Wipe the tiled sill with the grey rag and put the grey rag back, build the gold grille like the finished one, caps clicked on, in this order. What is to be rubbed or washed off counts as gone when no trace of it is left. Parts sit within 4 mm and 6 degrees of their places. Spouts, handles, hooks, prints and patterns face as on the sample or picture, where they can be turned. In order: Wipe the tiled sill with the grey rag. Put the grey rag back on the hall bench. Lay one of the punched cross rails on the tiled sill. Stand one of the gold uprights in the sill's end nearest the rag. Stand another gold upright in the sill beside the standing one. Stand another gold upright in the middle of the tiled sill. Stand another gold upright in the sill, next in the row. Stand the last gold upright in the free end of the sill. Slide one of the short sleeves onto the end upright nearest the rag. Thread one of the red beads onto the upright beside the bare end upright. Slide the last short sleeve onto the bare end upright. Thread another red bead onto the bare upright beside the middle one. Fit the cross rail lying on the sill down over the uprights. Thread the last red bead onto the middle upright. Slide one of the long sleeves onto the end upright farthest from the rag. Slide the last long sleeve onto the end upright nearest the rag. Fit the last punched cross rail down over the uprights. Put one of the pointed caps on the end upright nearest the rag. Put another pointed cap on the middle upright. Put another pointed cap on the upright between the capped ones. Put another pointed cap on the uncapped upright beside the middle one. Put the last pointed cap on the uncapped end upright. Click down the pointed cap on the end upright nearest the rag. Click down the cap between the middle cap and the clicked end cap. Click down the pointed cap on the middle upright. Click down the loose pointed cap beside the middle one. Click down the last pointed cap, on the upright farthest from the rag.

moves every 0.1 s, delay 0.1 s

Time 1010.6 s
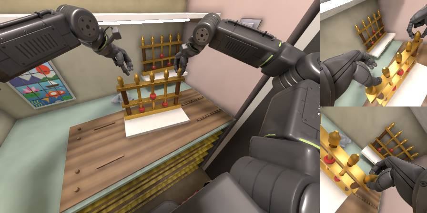C542 R522552376502600502454499589019t512523604i520555605m505555606r492536548l482535543e592529313 L464543358531595501497502400032t513483604i519439606m505438605r492466555l482467550e414521269

Rt500498500i500503500m500503500 L439487469499496502500e461496468
R499494498t500495500i500505500m500506500r500499501l500500501 L434494467499497502500e458501464
R499487498l500499503 L432501466499497502500e459505464
R497475498r500497503 L432508467499498502500e460511462
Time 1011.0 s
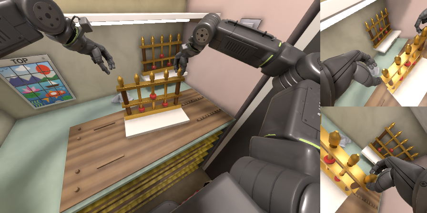C542 R522552376502600501454500589026t512520604i520559605m505559606r492536548l482535543e592529313 L447538349530595502501502400032t513483604i519439606m505438605r492466555l482467550e403519260

R492466497501500500500t501499500r500499506l501499504e488479500 L432513467499498502500e462514462
R476465493503501501500r500499505l501499503e482471501 L434517468499498502500
R459469490506502502500l501499503e476468503 L438519469
R445477486507503503500r500500502e470470506 L445519473499499502500
